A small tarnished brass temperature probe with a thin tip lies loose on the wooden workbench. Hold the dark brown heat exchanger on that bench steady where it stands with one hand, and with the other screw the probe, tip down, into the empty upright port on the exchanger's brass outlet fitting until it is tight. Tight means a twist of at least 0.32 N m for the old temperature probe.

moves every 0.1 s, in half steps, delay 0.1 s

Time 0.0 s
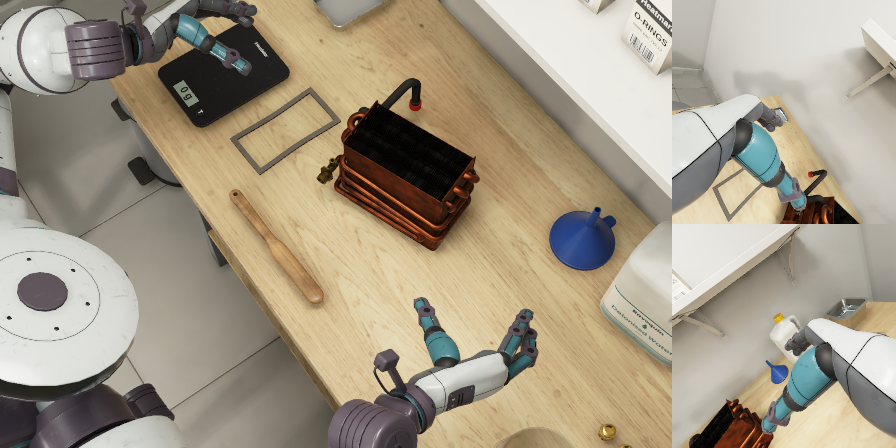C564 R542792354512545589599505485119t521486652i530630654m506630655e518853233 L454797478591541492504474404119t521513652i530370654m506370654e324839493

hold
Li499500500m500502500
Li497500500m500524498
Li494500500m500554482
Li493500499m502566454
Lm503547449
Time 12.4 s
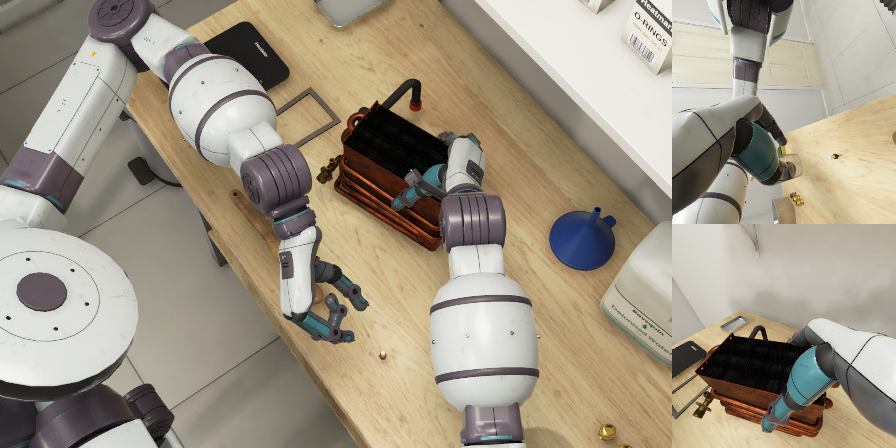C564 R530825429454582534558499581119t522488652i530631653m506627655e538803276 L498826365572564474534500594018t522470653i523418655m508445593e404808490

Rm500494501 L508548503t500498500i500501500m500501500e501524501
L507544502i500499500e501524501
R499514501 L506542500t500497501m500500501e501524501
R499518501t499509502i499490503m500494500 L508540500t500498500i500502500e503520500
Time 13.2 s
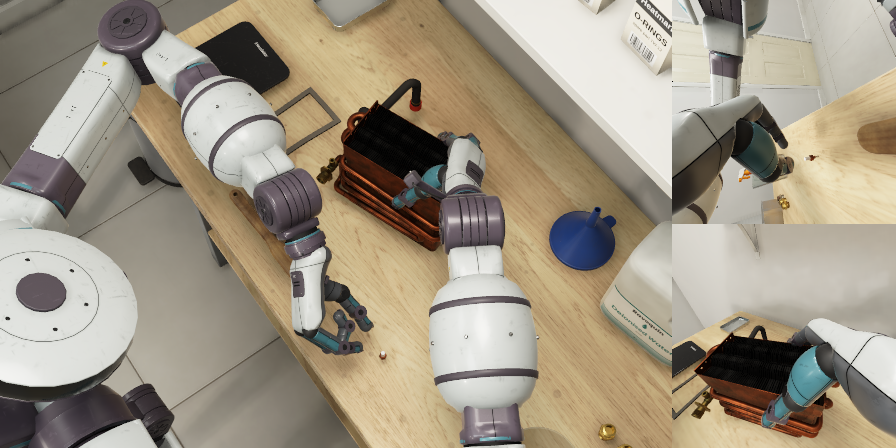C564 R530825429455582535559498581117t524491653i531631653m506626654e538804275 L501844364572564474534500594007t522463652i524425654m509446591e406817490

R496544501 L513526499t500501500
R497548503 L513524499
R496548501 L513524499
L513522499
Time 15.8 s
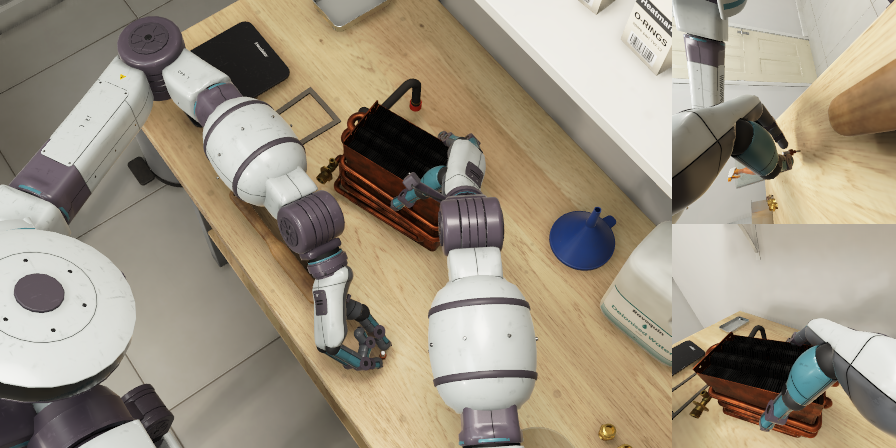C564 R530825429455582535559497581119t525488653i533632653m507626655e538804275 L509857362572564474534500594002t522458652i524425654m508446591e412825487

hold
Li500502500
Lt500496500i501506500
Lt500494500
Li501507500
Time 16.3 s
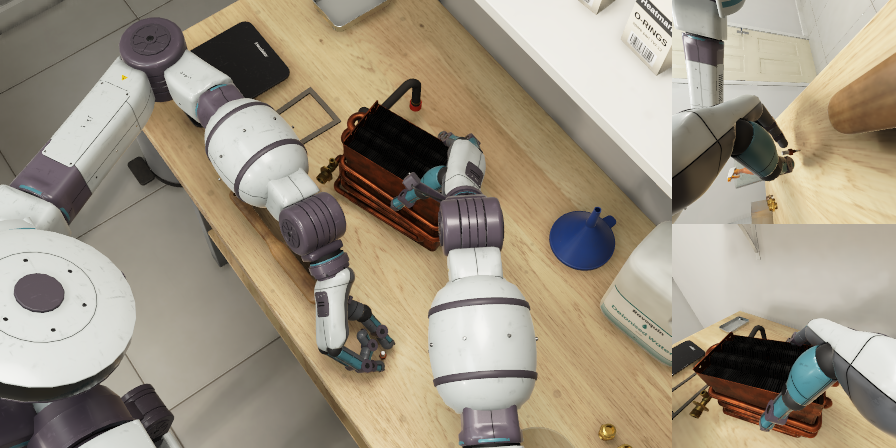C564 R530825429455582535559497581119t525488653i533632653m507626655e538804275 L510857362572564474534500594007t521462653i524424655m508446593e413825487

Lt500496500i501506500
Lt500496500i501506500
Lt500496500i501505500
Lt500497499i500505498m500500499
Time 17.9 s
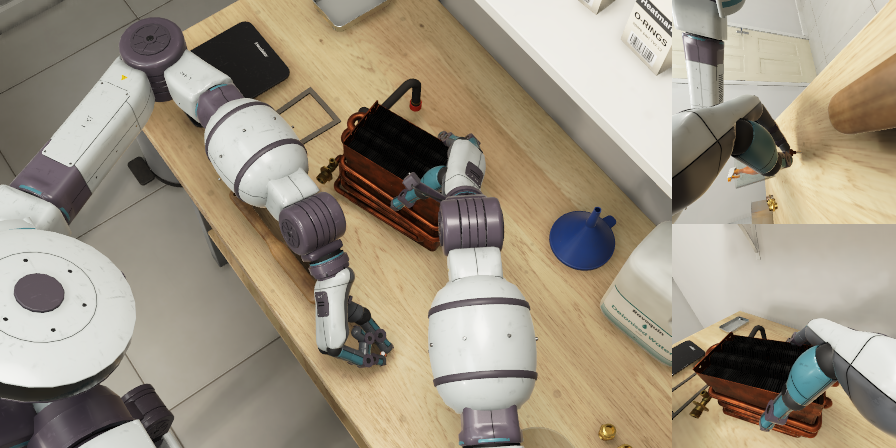C564 R530825429455582535559497581119t525488653i533632653m507626655e538804275 L510857362572564474534500594000t521456653i525433655m508445581e413825487

hold
L506496503
L504488504
L501476513499498501500
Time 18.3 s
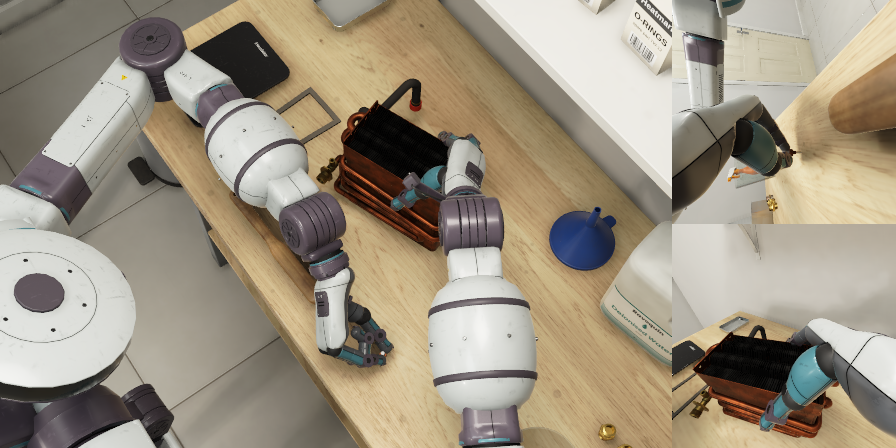C564 R530825429455582535559497581119t525488653i533632653m507626655e538804275 L510856362572564474534500594000t521456653i525433655m508444580e413825487

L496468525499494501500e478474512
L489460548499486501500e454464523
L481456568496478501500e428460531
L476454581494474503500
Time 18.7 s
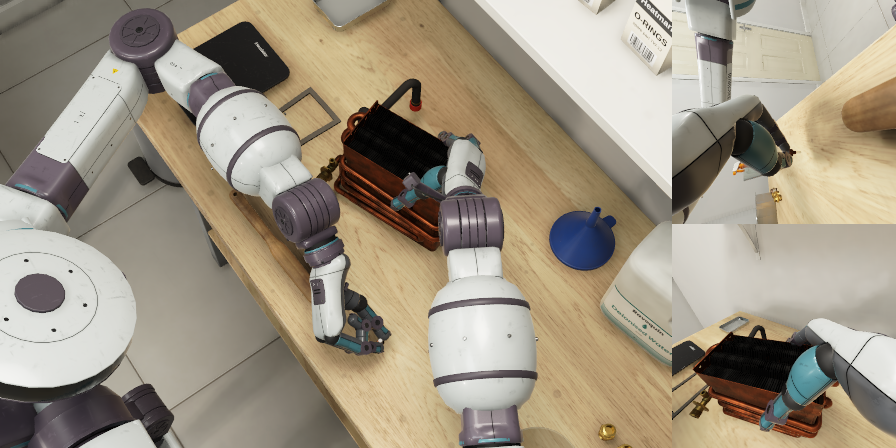C564 R530825429455582535558497581119t526488653i533632653m507626655e538804275 L508849367573564477529500596000t521456653i525433655m508444580e408820489

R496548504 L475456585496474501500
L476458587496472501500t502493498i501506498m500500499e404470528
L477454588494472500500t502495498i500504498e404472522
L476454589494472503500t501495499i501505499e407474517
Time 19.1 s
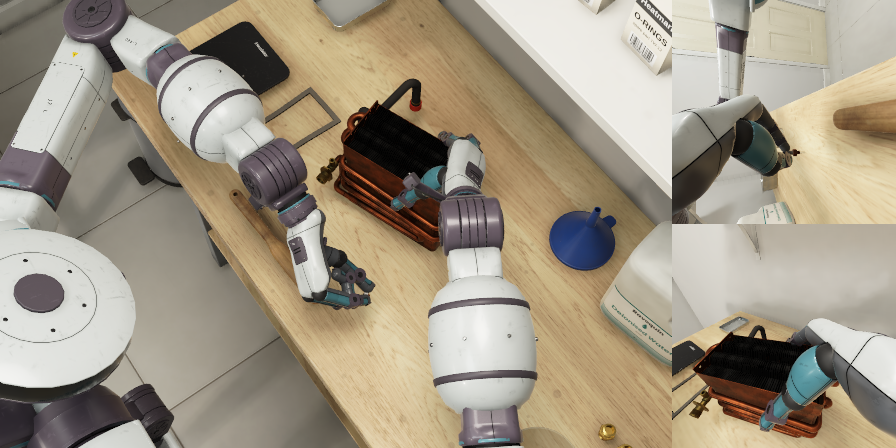C564 R530825429455582535559497581119t526488653i533632653m507626655e538804275 L502839384576564490510504599000t522453652i525435654m508444580e388813496

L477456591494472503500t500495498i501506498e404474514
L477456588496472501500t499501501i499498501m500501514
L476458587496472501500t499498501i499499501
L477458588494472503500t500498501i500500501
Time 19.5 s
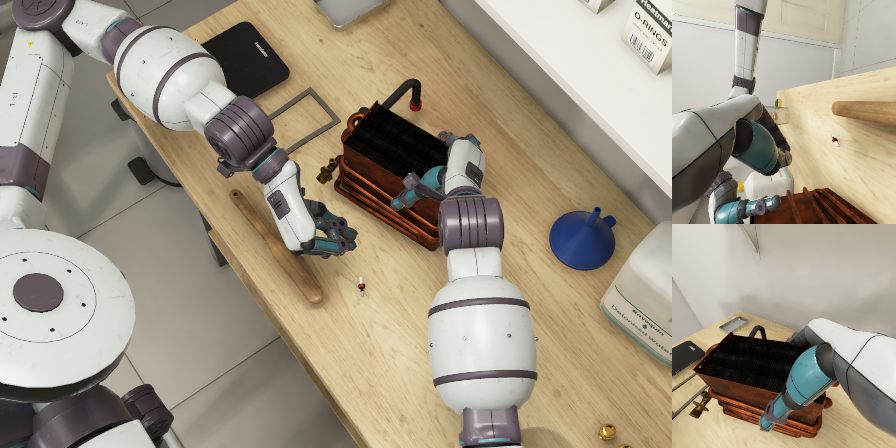C564 R530825429455582535559497581119t525488653i533632653m507626655e538804275 L496829403577564503490508599000t522453652i525436654m509445582e368808499

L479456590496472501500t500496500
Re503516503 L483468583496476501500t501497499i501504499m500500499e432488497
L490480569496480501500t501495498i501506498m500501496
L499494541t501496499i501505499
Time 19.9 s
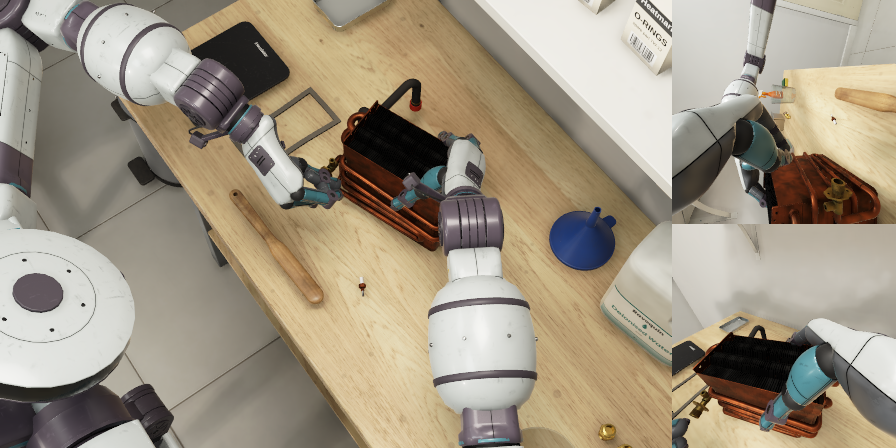C564 R530825429456582535559497581119t525488653i533632653m507626655e538804275 L490820421575565515471512595000t521452653i525434655m508445593e352806499

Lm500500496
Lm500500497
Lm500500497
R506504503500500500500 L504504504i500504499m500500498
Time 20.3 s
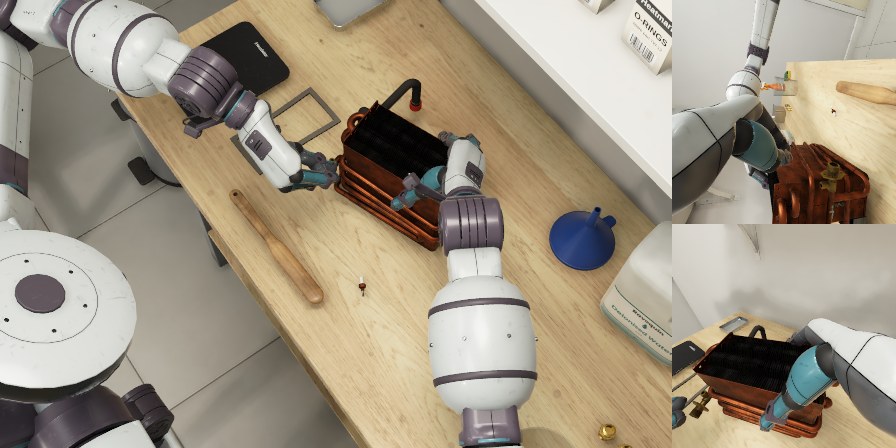C564 R530825429456582535559497581119t525488653i533632653m507626655e538804275 L489818426574565518467513593000t521452653i525435655m508446588e349806498

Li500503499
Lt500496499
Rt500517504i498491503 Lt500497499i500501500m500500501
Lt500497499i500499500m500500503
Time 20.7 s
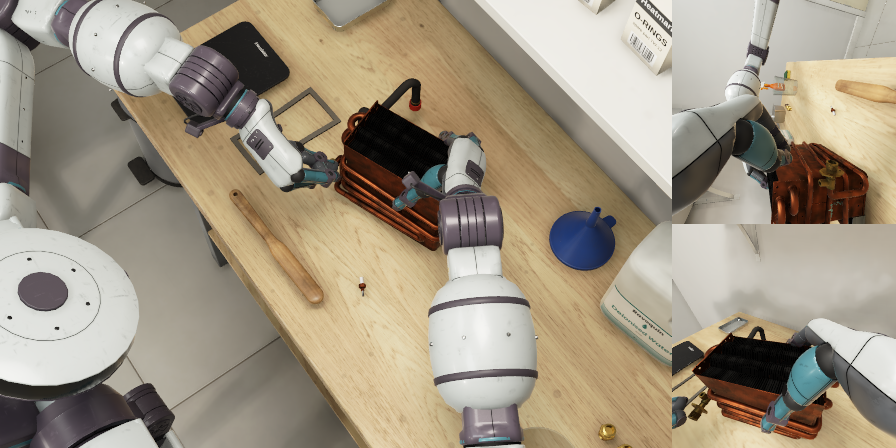C564 R530825430457583536559496581119t523487652i532630653m506625655e538804275 L490819427574565518467513593000t521452654i525436655m508446586e348806498

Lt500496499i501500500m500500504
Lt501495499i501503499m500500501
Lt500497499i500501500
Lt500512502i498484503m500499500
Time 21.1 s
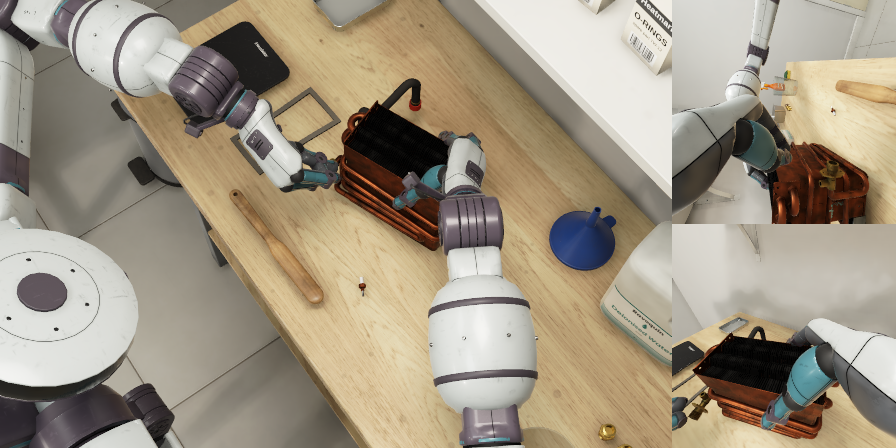C564 R530825429456583536559496581118t524489653i532630653m506625655e538804275 L490819426574565518467512593000t521451653i526434655m508446589e349806498

Lt499533504i496460503m500500502
Lt501546502i497445498m500500504
Lt502544498i499460496
Lt501532495m500500502
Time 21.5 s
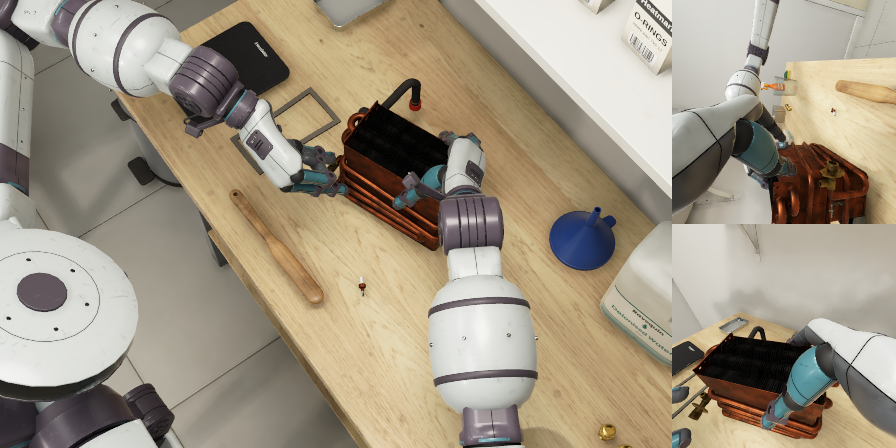C564 R530825429456583536559496581118t524489653i532630653m506625655e538804275 L490819426574565518467512593038t521480657i522396658m508446591e349806498

Lt500520496i500489497
hold
Rt500514503i499490503m499497500
Lt500495501i500506501
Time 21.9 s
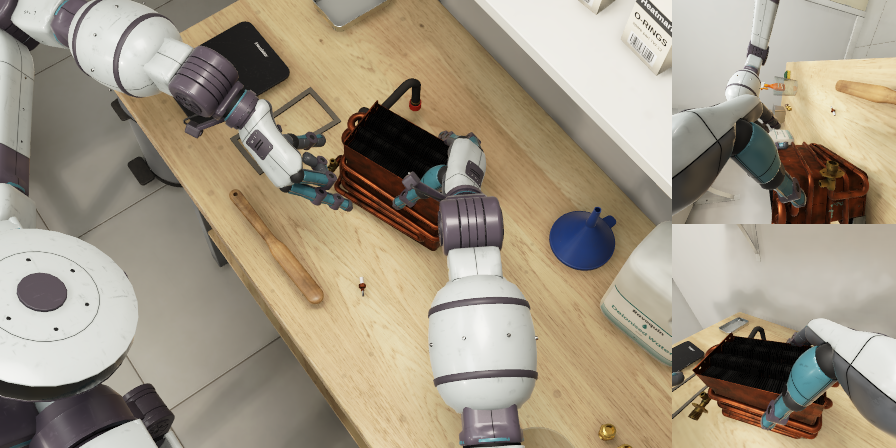C564 R530825429456583536559496581118t524489653i532630653m506625655e538804275 L490819426574565518467512593083t522512652i522372653m508446593e349806498

L503502497499498501500t500490502i500510502
L505502493496494504500t500488501i500510501
R503508500 L505504485493488507500t499489500i499508500
L504504478490480509500t499490500i499509500
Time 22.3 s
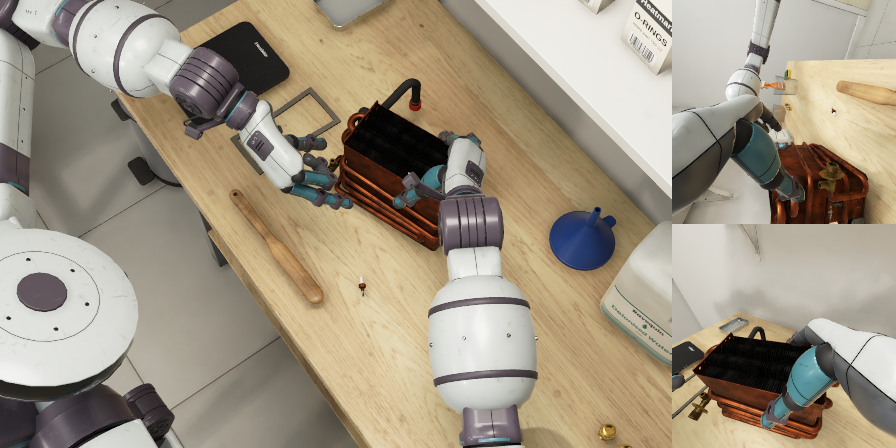C564 R530825430456583536559496581117t524490653i532630653m506625655e538804275 L490819426573566518465513593070t522504654i522381655m508446593e349805498

L503506470487476512500t500490500i500510500
L504506466484474515500t500490499i500510499
L506508465484472515500t501490494i501510493
L506506465484470515500t501490488i501510488
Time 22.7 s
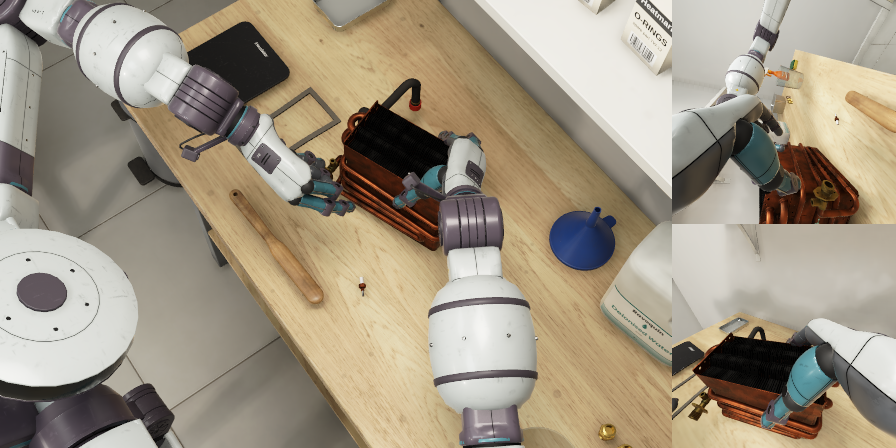C564 R530825430456583536559496581117t524490653i532630653m506625655e538804275 L490820420563574522449518584051t521491653i522393654m508446593e356801498

L506506465484470515500t502490483i502509484e547470495
L504506466484470515500i503509487
L506506468484472515500t501494492i502509493
L507508469484472515500t501492497i502510498
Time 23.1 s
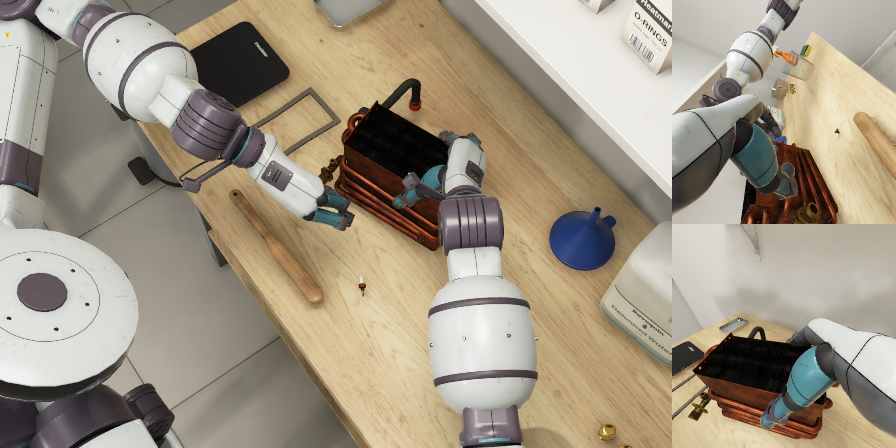C564 R530825430456583536559496581117t524490653i532630653m506625655e538804275 L490822413549583525430521568031t524478637i524407637m508446593e366796497

L511514471484472515500t500490498i500505500
L515520472484470515500t500492499i500505500
L519528480484470515500i500504500
L522532483484472515500t501500500e554488486
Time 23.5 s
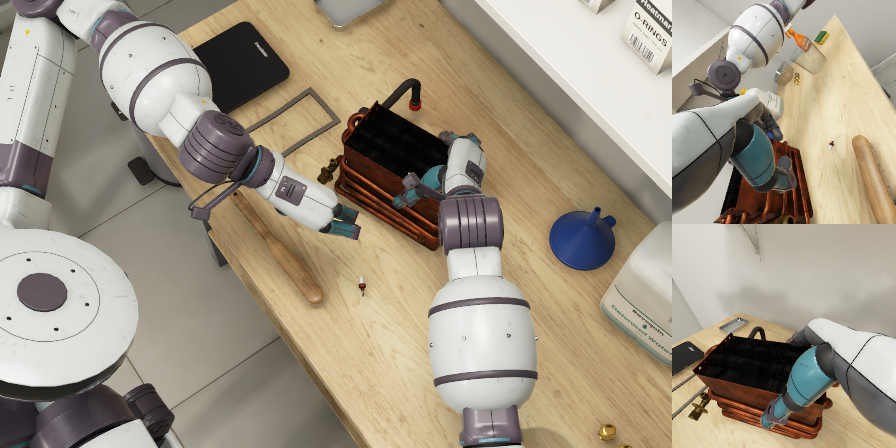C564 R530825430456583536559496581117t524490653i532630653m506625655e538804275 L492825406535591522415520549016t524468633i525416635m508446593e378792495

L525536486484472515500t501500500
L525536486484470515500t500498500
L526538487484470515500t500500499i501502499
L526538487484472515500t499500500i500500499
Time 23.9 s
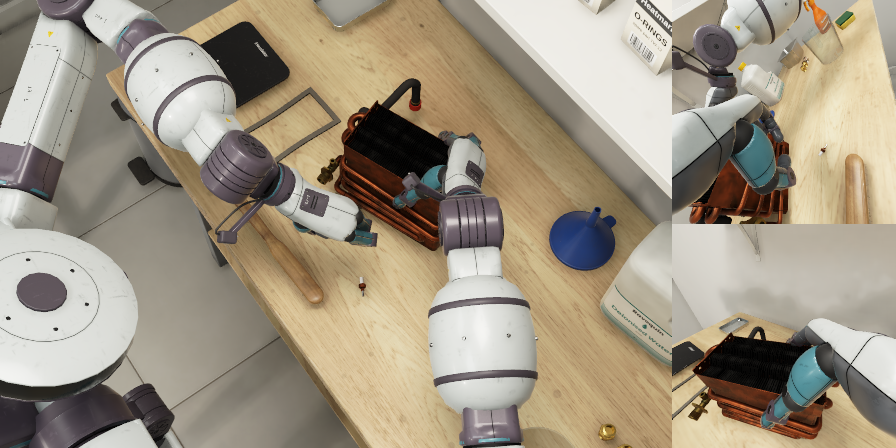C564 R530825430456583536559496581117t524490653i532630653m506625655e538804275 L496832403520597516405515528013t525466633i526419635m508446593e389791492

L526538487484472515500t500499500i500499500
L525538488485472513500
L522540488487476512500t500498500i500500501e540510488
L520542490488478511500e534512490
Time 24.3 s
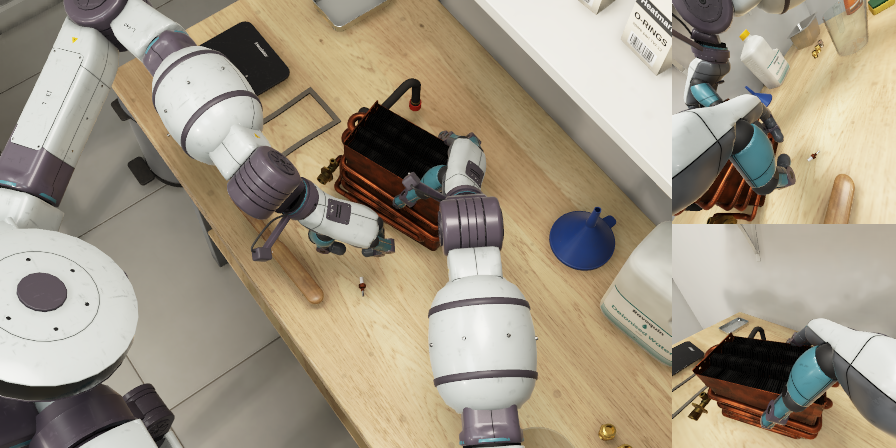C564 R530825430456583536559496581117t524490653i532630653m506625655e538804275 L500839400508599508401508509012t524465633i526419635m508446593e400793489

L515542492491484508500e526514493
L509546495494490505500e516522499
L504544499e508524503
L501538501e501522504
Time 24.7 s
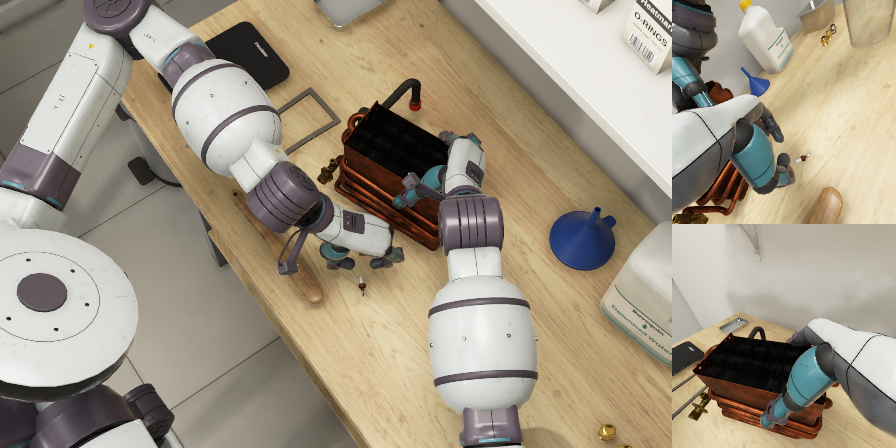C564 R530825430456583536559496581117t525490653i532630653m506625655e538804275 L503849397500600500400500494011t524464633i526420636m508446593e406797488

L501528501e503514500
L501520501e500510503
Re500498503 L503510500e501500499
Le499500501
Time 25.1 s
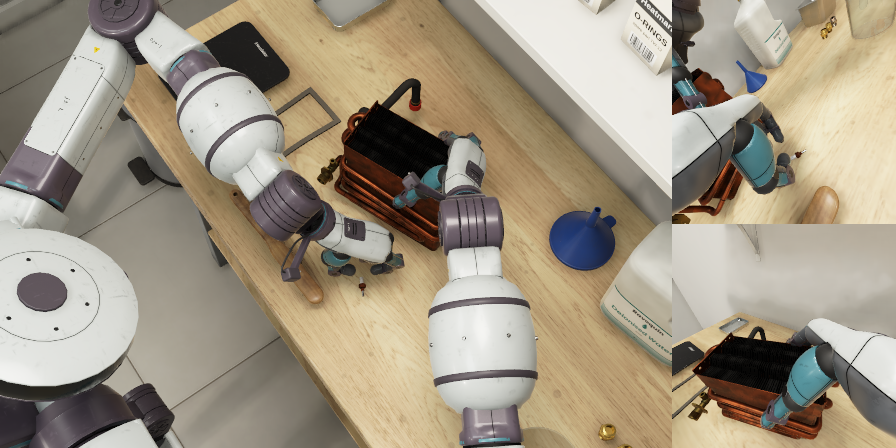C564 R530825430456583536559496581117t524490653i532630653m506625655e538804275 L503855397500600500400500493011t524464633i526420636m508446593e406800488

hold
hold
hold
hold
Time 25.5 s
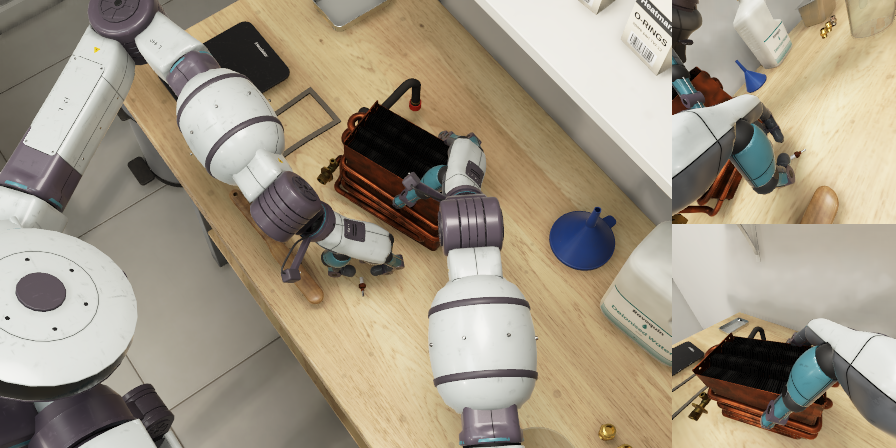C564 R530825430456582536559496581117t524490653i532630654m506625655e538803275 L503856397500600500400500493011t524464633i526420636m508446593e406800488

L500500500
L499498499
hold
hold
hold
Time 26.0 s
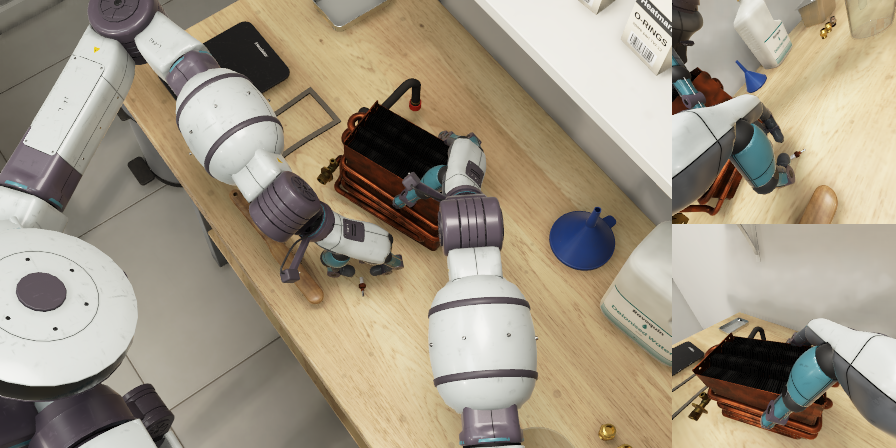C564 R530825430456583536559496581117t524490653i532630654m506625655e538803275 L503855397500600500400500493011t524464633i526420636m508446593e406800488

L501508501500498500500
L503516503500494500500
L503528503500492500500
L503534503500490500500
L501536504501492501500
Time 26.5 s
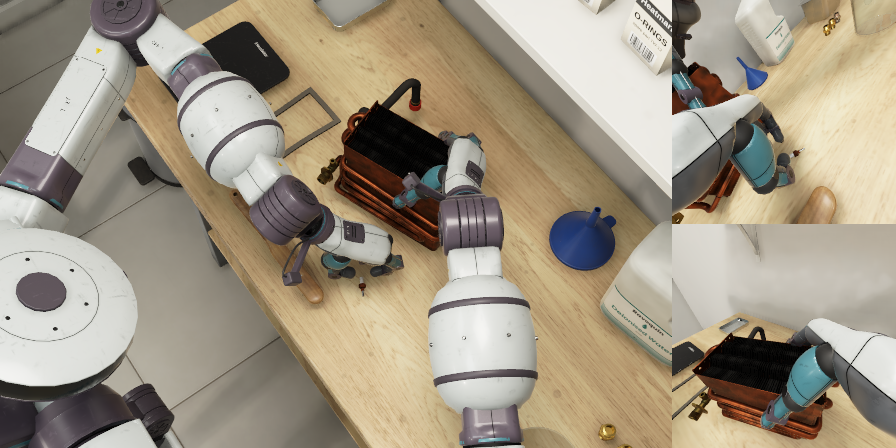C564 R530825430456583536559496581117t524490653i532630654m506625655e538803275 L503858398500600500401500490011t524464633i526420636m508446593e407801488

L501532504501494501500
Rt500513503i498492502 L501524501500496500500
L501518499
L500514500
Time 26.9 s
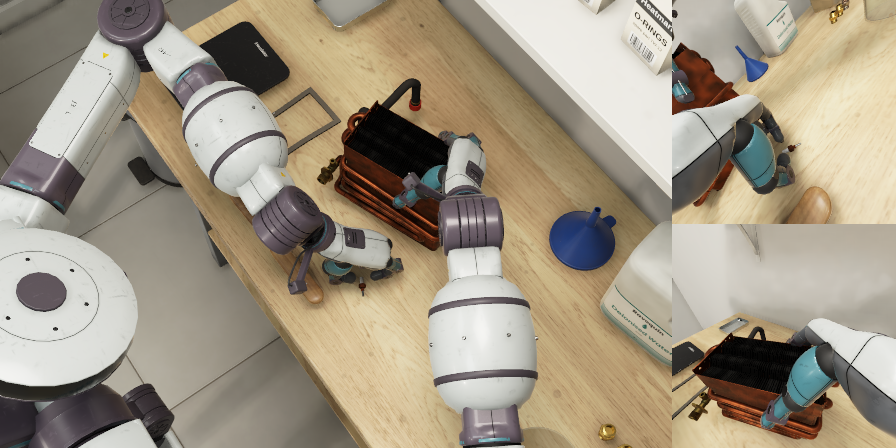C564 R530825430456583536559496581117t524490653i532631653m506625655e538803275 L503865398500600500401500485011t524464633i526420636m508446593e409805488

L501512501
hold
hold
hold
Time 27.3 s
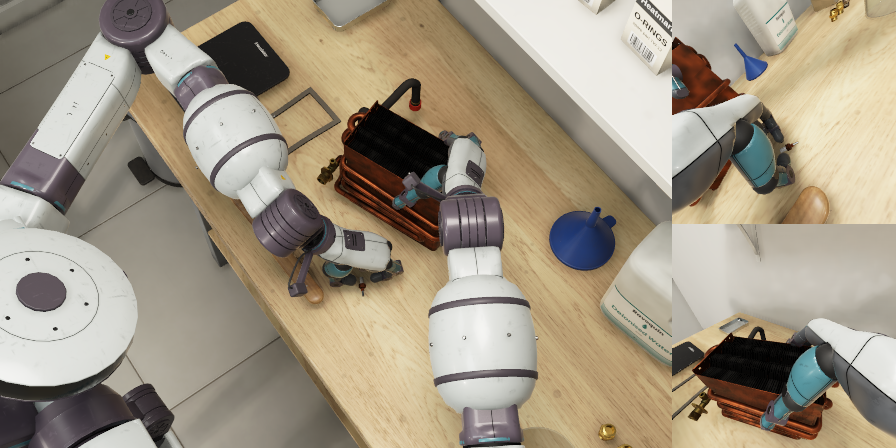C564 R530825430456583536559496581118t524489653i532631653m506624655e538803275 L503866398500600500401500485010t524464633i526420635m508446593e409806488

Lt500498500i500503501
Lt500496500i500504501
L500504500i500504500
Lt500497500i501505500
Lt500497500i501505500
Lt500497500
